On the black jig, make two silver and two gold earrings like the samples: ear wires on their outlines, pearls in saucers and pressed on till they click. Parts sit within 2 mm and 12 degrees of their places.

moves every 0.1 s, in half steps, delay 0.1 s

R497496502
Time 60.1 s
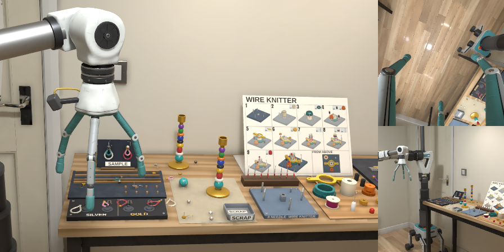C519 R465603457500600500495500600175t500404700i583548700m417548700e380547426

Rt500506500i495497500m505497500
R497494502t500512500i490494500m510494500
Rt500512500i490494500m510494500
R499494503t500511500i491495500m509495500
Rt500511500i490495500m510495500
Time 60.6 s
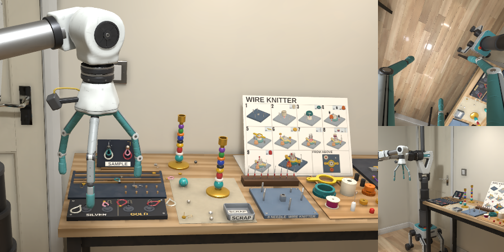C519 R465603456500600500495500600157t500415700i574542700m426542700e380546426

Rt500511500i491495500m509495500
Rt500511500i491495500m509495500
Rt500511500i491494500m509494500
Rt500511500i491494500m509494500
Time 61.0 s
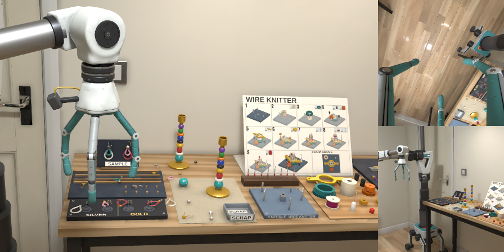C519 R465603456500600500495500600130t500429700i562536700m438536700e380547426

Rt500511500i490494500m510494500
Rt500511500i490495500m510495500
R494496506t500511500i490495500m510495500
R494494506t500512500i490494500m510494500
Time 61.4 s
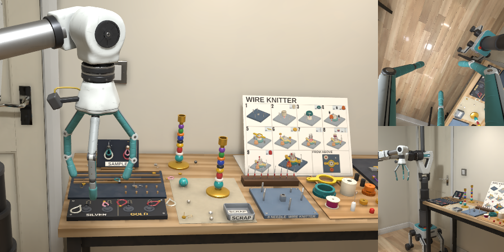C519 R465603456500600500495500600101t500444700i550529700m450529700e380547426

Rt500512500i490494500m510494500
Rt500512500i490494500m510494500
Rt500512500i490494500m510494500
Rt500512500i489494500m511494500
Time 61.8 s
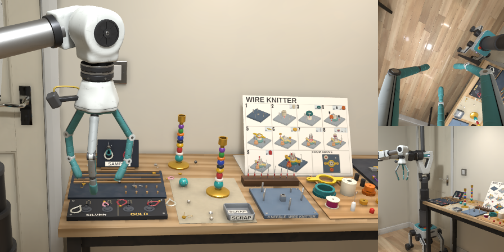C519 R465603457500600500495500600071t500460700i537522700m463522700e380546426

Rt500513500i489494500m511494500
Rt500513500i489494500m511494500
Rt500513500i489493500m511493500
Rt500512500i489493500m511493500 B500498501
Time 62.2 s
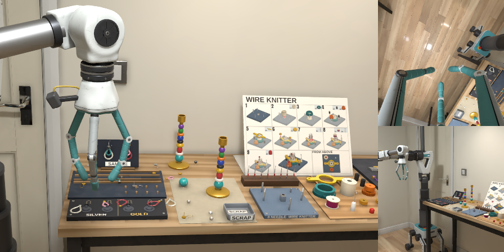C519 R465603457500600500495500600040t500477700i524514700m476514700e380546426

Rt500506500i490494500m510494500 B501489506
Rt500503500i495497500m505497500 B502476514
Rt500503499i497498499m503498499 B504463521
Rt500501500 B505454526
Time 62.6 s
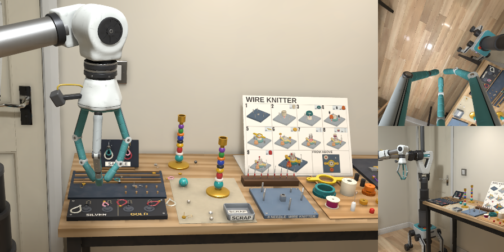C519 R467602457500600499493501600014t500487700i512507700m488507700e383546422

Ri499500500m501500500 B506449529
Rt500499500 B505451529
B505458525
B503469519
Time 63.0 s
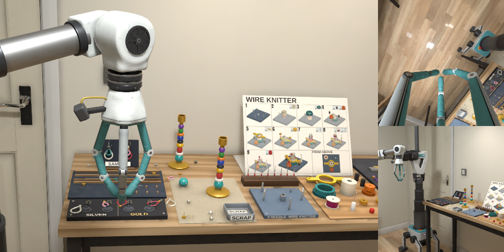C519 R480603442500600500485500599012t500488700i511506700m489506700e399546403

B502482511
B501495505
B501499506
B501495513
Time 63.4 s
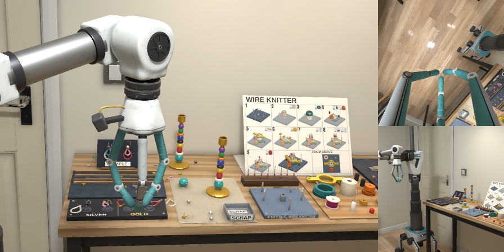C519 R487603437500600500481499598012t500488699i511506700m489506700e408547396

B501489522
B502484530
B502479538
B503476545
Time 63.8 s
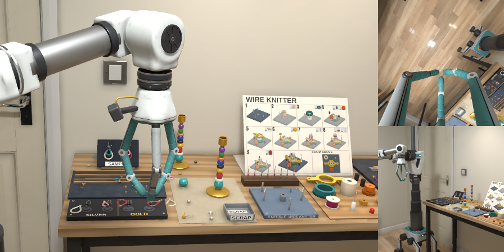C519 R493602445500600499475501597012t500488699i511506700m489506700e417547396

B504474552
B505473558
B506471564
B506469569
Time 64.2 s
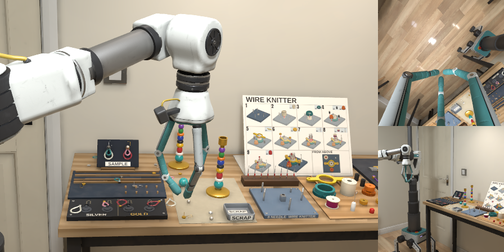C519 R510603453500600500461500592012t500488699i511506700m489506700e442546395

B507466573
B507464576
B508462579
B508462582
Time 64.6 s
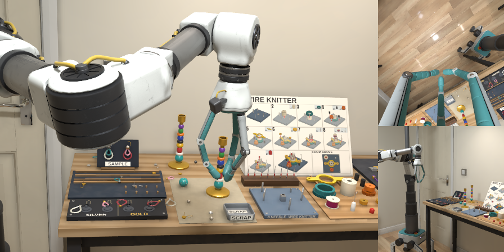C519 R531602474500600500442500581012t500488699i511506700m489506700e477546402

B508461583
B507461584
B507461583
B508462582
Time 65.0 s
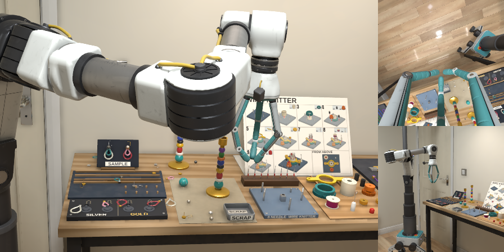C519 R548603502500600500423500564012t500488699i511506700m489506700e514547419

B508462580
B507463577
B506465573
B506468569
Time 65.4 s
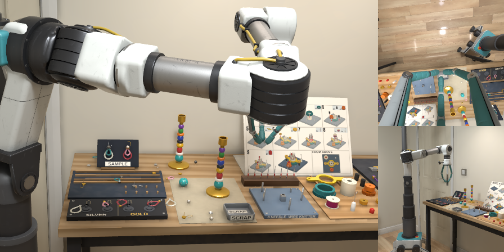C519 R558603532500600500410500544012t500488699i511506700m489506700e545547443

B506470564
B505473558
B504476551
B503479545
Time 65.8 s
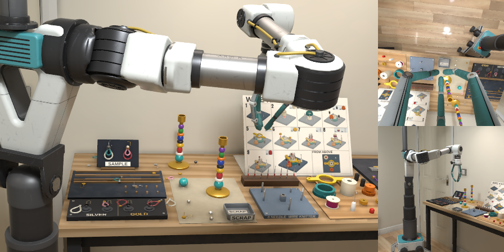C519 R561603558500600500403500526012t500488699i511506700m489506700e565547468

B503482538
B502485530
B502489522
B501493514
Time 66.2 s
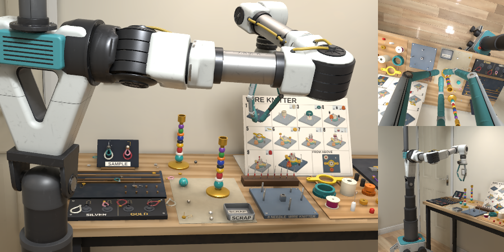C519 R560603573500600500401500514012t500488699i511506700m489506700e574547485

B500497506
hold
hold
hold
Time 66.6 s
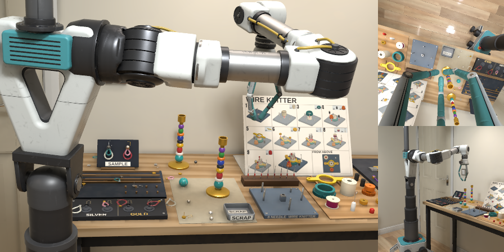C519 R559603577500600500401500511012t500488699i511506700m489506700e576547488

hold
hold
hold
hold
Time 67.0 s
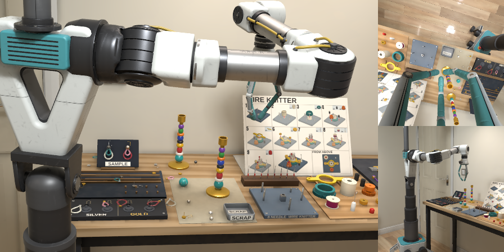C519 R559603577500600500401500511012t500488699i511506700m489506700e576546488

hold
R499482498
R494472501
R475480517500498500500
R454502537500494500500
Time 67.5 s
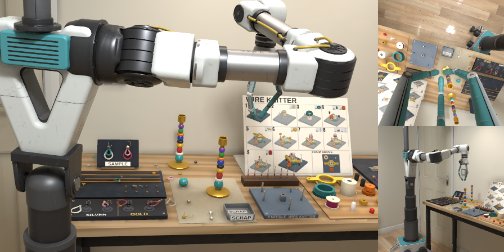C519 R559601577500600500401500511012t500488699i511506700m489506700e576546488

R428532559500490500500
R409554578500488500500
R396568588500488500500
R391572591502488499500
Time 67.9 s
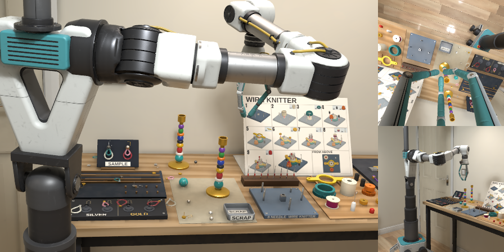C519 R551604584500600500400500507012t500488699i511506700m489506700e576551499

R389574592502486499500
R388574593502486499500
R388576593500486500500e450560611
R389576592502486499500e446554605
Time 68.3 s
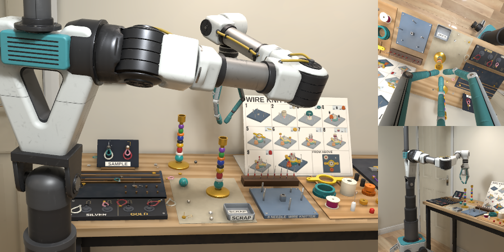C519 R534616599500600499400500500012t500488699i511506700m489506700e570562517

R395574586503486501500
R406572577503488501500
R431568555
R457560533
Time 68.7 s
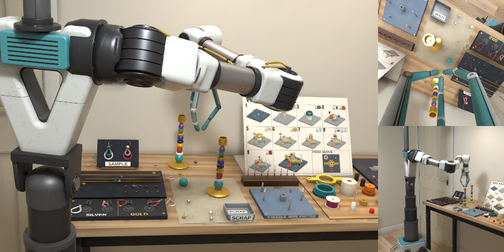C519 R518628613500600499400500493012t500488699i511506700m489506700e561570534

R478540513502498499500
R490520503
hold
hold
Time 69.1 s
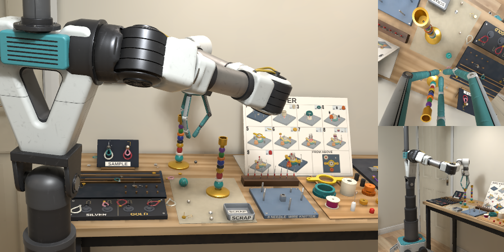C519 R513636618500600500400500491012t500488699i511506700m489506700e557574538

hold
hold
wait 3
R499484498
R493474497
